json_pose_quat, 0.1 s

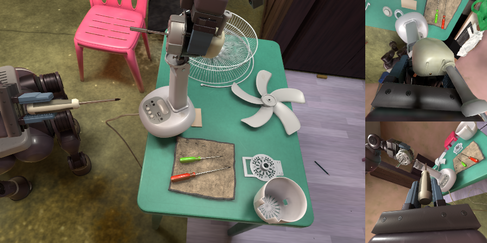R 447 277 1030, 21 98 -5, 63 -17 -76, 25. L 449 601 1113, 13 -21 -97, 89 -40 21, 74. Camera 788 368 1447, -42 30 -86, 43 90 10
{"right": {"position": [0.447, 0.277, 1.030], "rotation": [0.618, -0.703, -0.178, -0.304], "gripper": 0.025}, "left": {"position": [0.449, 0.601, 1.113], "rotation": [0.126, 0.837, 0.532, -0.001], "gripper": 0.074}}

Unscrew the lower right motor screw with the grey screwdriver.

{"right": {"position": [0.446, 0.276, 1.030], "rotation": [0.619, -0.702, -0.178, -0.305], "gripper": 0.000}, "left": {"position": [0.448, 0.635, 1.119], "rotation": [0.128, 0.850, 0.510, -0.013], "gripper": 0.065}}
